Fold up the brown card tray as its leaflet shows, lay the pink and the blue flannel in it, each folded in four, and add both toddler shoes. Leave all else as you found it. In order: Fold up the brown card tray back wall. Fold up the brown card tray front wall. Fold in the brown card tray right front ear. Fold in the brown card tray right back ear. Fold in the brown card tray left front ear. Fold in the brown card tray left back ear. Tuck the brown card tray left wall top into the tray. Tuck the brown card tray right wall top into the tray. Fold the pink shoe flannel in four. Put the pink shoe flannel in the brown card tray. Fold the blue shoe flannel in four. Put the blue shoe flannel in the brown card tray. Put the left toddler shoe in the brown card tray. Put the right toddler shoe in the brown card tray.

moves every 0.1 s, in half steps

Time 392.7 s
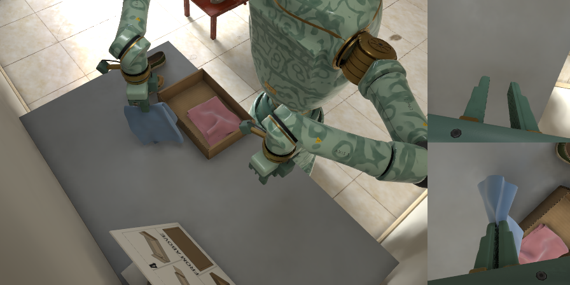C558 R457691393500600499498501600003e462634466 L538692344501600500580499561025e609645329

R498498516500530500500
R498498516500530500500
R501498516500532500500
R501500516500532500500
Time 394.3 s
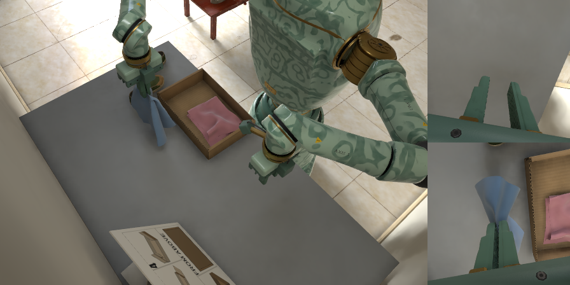C558 R456691406498600498576503565003e456636480 L538692344501600500580499561025e609645329

hold
hold
hold
hold
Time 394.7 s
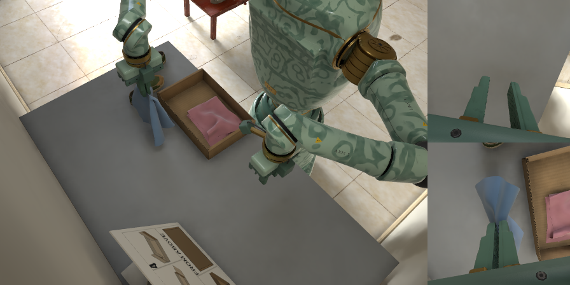C558 R456691407498600499579502562003e456636480 L538692344501600500580499561025e609645329

hold
hold
R502498501499502502500
hold
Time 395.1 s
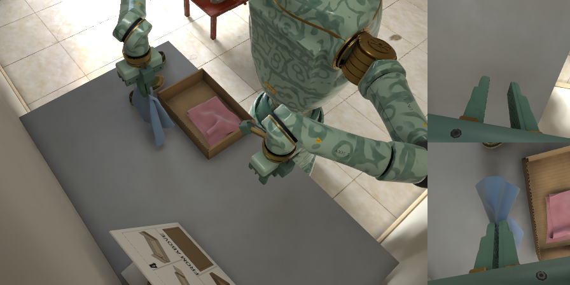C558 R456691407498600498579503561003e456636480 L538692344501600500580499561025e609645329

R500498500500500500500
R500498500
hold
hold
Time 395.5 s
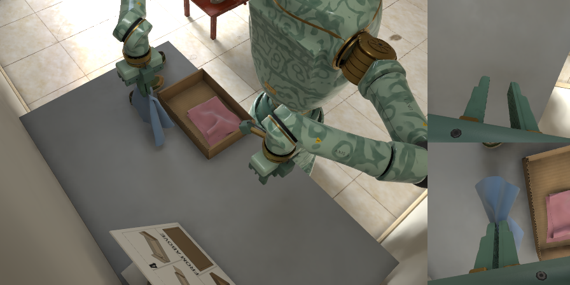C558 R456691407498600498579503561003e456636480 L538692344501600500580499561025e609645329

hold
R505500504502500504500
R511500506505500506500
R518498509508500509500
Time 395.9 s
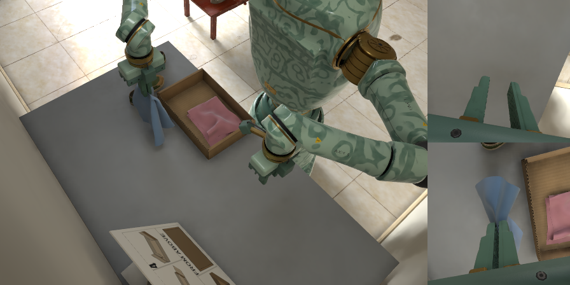C558 R457691407495600500579504561003e456636480 L538692344501600500580499561025e609645329

R521498511511500511500
R524498511513500513500
R524500511512500514500
R523500513509500512500
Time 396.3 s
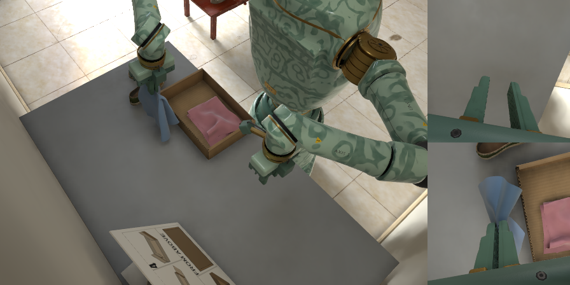C558 R461691409486599508578506562003e458632476 L538692344501600500580499561025e609645329

R522502517507498508500
R522502517505498506500
R524502518
R524502518500500503500
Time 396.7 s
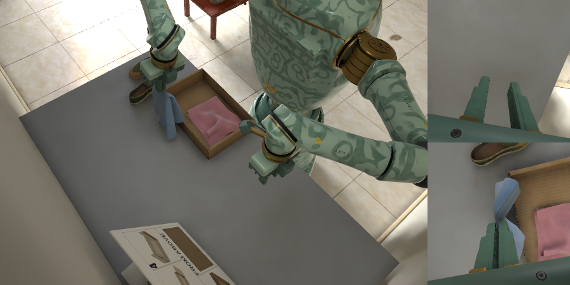C558 R466691413481598512577507563003e459630476 L538692344501600500580499561025e609645329

R524504518500500503500
R522506517502500504500
R522506517499500504500
R522506517
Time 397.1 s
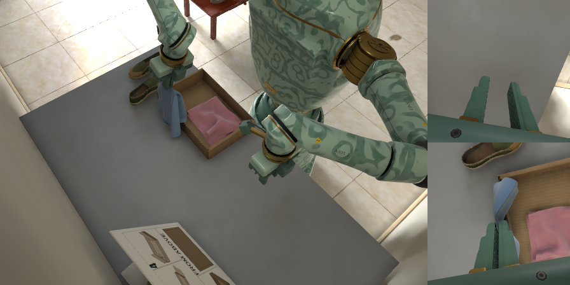C558 R471693416478597512577510563003e458630478 L538692344501600500580499561025e609645329

R524508518498500503500
R522508517
R522508517499498502500
R521508519498498503500
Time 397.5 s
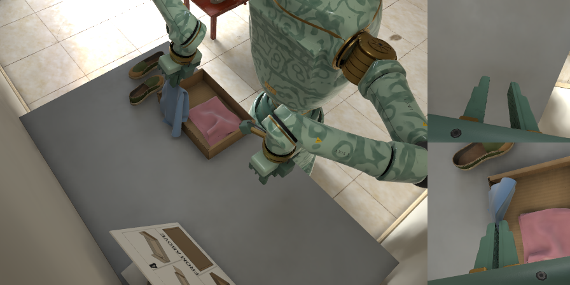C558 R476694420477597510577512563003e458631479 L538692344501600500580499561025e609645329

R521510519
R522510517498500503500
R522508517
R521510516498500503500
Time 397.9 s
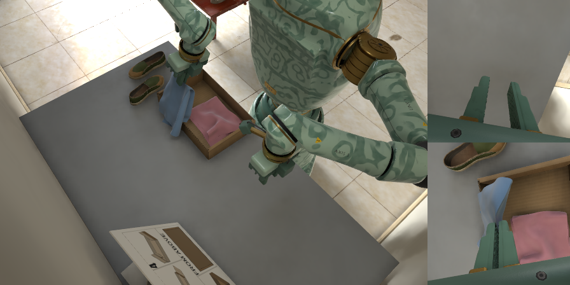C558 R480697423474596508576515563003e457632480 L538692344501600500580499561025e609645329

R521512516
R521514516500498503500
R519516515e495518496
R519516515499500502500e495520496
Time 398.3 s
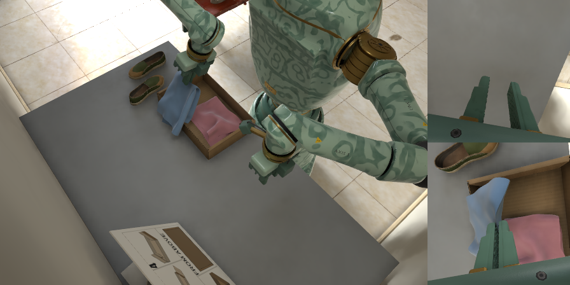C558 R484700426472596507575517564003e457634479 L538692344501600500580499561025e609645329

R519516515e497514498
R519516515499500502500
R519518515
R519518515499500502500
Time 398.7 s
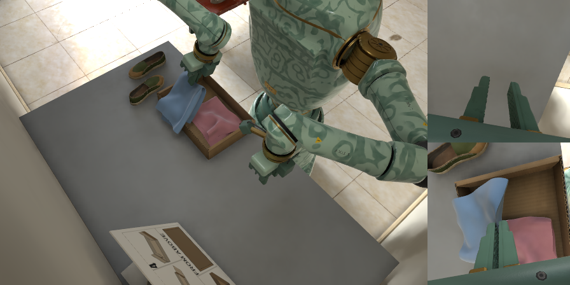C558 R488703429471596506575518564003e456637478 L538692344501600500580499561025e609645329

R517518513
R517518513499498502500
R516520512
R516522512
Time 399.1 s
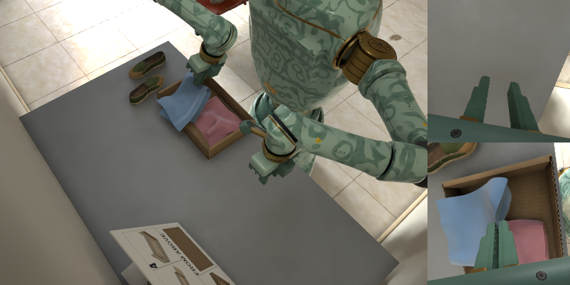C558 R492708432470595505574520564003e456639477 L538692344501600500580499561025e609645329

R515522514
R513522513
R514522511
R516522512
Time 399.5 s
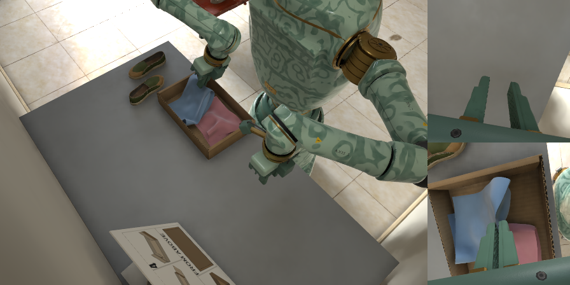C558 R495713434471595505574519564003e456642475 L538692344501600500580499561025e609645329

R516522512
R514524511501502498500
R511526509
R510526507502502497500
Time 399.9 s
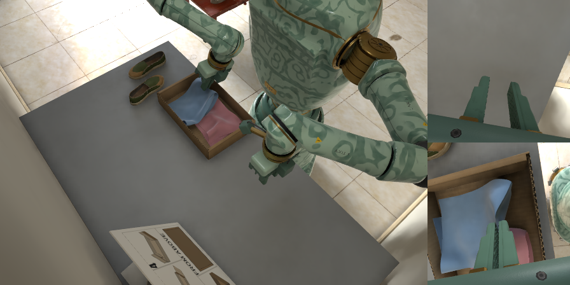C558 R498718436471596506575518564003e456646473 L538692344501600500580499561025e609645329

R511526509
R511526509502500497500
R510524507502500497500
R506522505
